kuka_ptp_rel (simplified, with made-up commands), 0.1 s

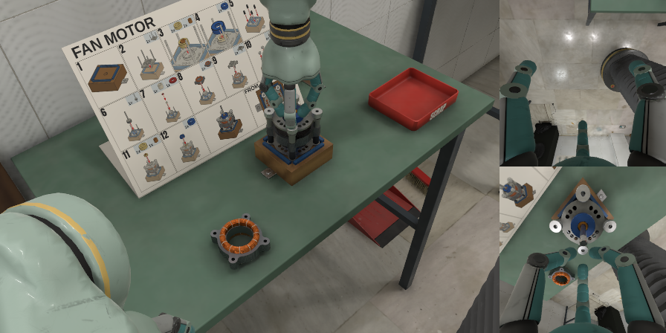R joints 103 36 -101 84 -113 106 28, 563 -231 153, -1 0 -100, -96 26 1, 24, tips 0 -20 147, 17 10 147, -17 10 146. L joints 114 43 -104 85 -112 115 -88, 539 290 231, 0 0 -100, 0 -100 0, 142, tips 0 82 147, 71 -41 147, -71 -41 147. Torso joints 349. Base. Camera 377 362 676, 29 -63 -72, -93 -35 -7

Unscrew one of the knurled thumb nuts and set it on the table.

R: PTP_REL {A1 -0.52, A2 0.23, A3 0.45, A4 0.34, A5 -0.53, A6 -0.27, A7 3.58}
R: GRIP(23.6)
